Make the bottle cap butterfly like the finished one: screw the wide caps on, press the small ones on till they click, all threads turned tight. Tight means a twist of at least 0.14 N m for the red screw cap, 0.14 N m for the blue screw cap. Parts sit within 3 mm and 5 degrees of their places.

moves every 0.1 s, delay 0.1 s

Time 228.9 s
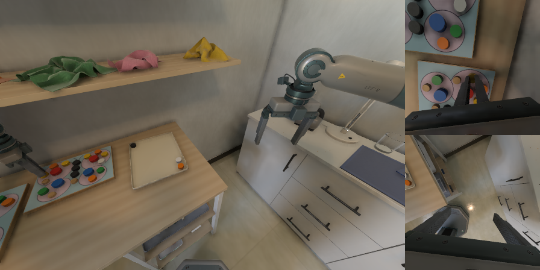C540 R569588346500600500600500500128e640534304 L310637342499600501426499568014e337564262

hold
L501504499
L502494499
L510486499500505499500
L521480501500510500500
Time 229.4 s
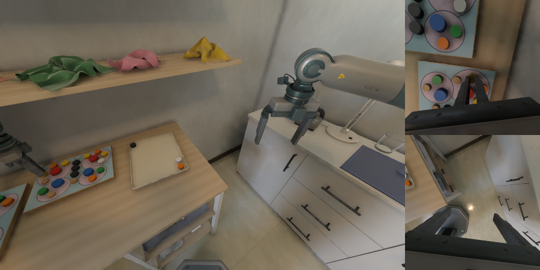C540 R569588346500600500600500500128e641534303 L311637342500600499426500568014e338564261

L536481501500515500500
L549488503500519500522e499495496
L559496504500522500500e499495499
L565499505500523499500e501500504
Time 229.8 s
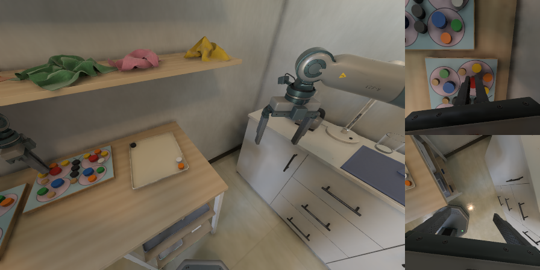C540 R569588346500600500600500500128e642534303 L321632342500600500438500578016e337562259

L569499506500523499500e502503507
L570498506500523499500
L571499505500523500500
L571499505500523499500
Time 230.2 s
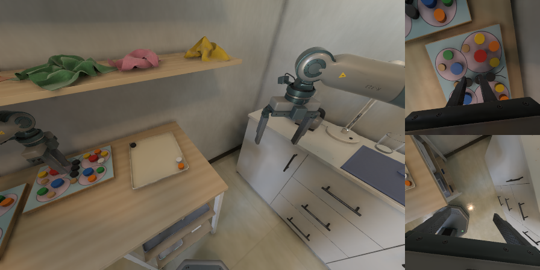C540 R569588346500600500600500500128e642534303 L344632345500600500461500592036e337562260

L571499505500523499500
L570499505500523499500
L570499506500523500500
L570499506500522500500
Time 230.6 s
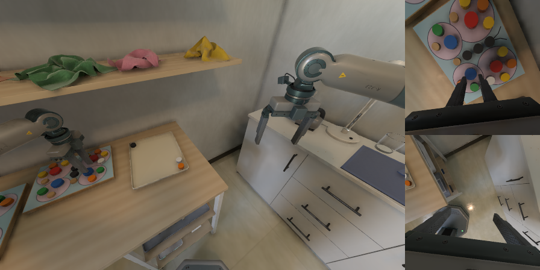C540 R569588346500600500600500500128e641534303 L368632347500600500488500599036e340565267

L570499506500522499500
L570499505499523499500e520513540
L570499505500523499500e524512543
L570499505500523500500e527511545
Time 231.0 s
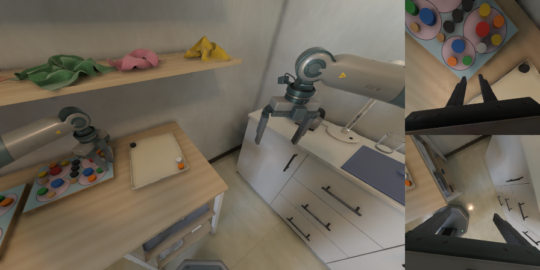C540 R569588345500600500600500500128e641534303 L392632350500600500515500599036e345570279

L570499505500523500500
L570499505500523500500
L570499505500523500500
L570498506500523499500
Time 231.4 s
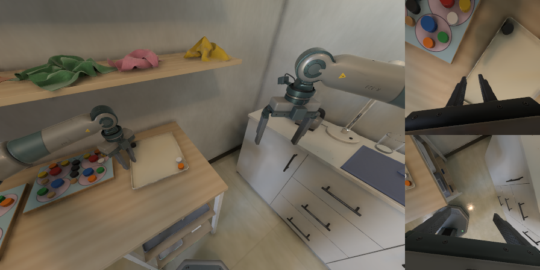C540 R569588345500600500600500500128e641534303 L416632352499600500542500591036e354574294

L570499506500523499500
L569499506500522499500
L570499505500522500500
L569500505500523500500
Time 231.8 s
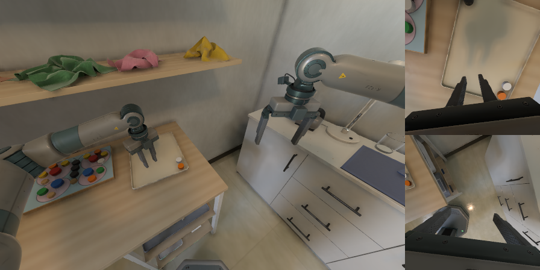C540 R569588345500600500600500500128e641534303 L437632354500600500563500578036e369578310

L564505504500523500500
L557511504500522499500
L545512503500519499500
L533512502501515499500
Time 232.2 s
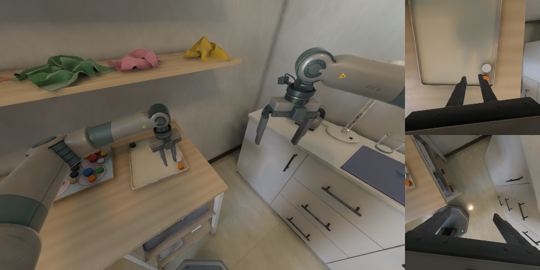C540 R569588345500600500600500500128e641534302 L462634356499600499583501555036e386580323

L519507501501509500500
L510504500501505500500
L504501500
hold
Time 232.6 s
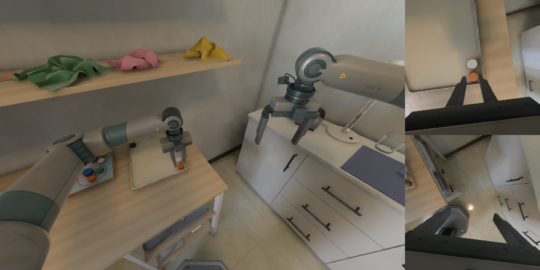C540 R569588345500600500600500500128e641534302 L471637357499600500590501543036e394582327

hold
hold
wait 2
L498500498
L497500498
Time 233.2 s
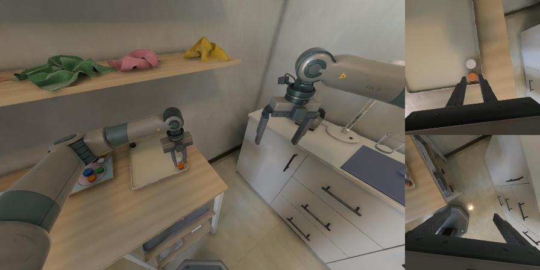C540 R569588345500600500600500500128e641534302 L472637357499600500591500543036e394582327

hold
hold
hold
L500506500
L499512500
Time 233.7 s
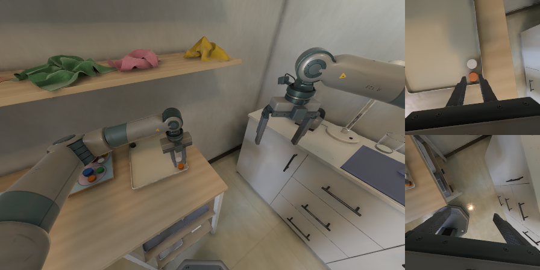C540 R569588345500600500600500500128e641534302 L471637357499600500590500543036e393582326

L499515499
L499513499
L499509499
hold
